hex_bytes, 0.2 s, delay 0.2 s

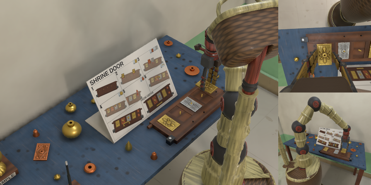R 324 1323 1466, 0 100 -1, -69 0 -72, 55. Base. Camera 1422, 0 69 73, 100 -1 0

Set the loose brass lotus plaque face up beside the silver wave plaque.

7F180F86E800800800A81800800800
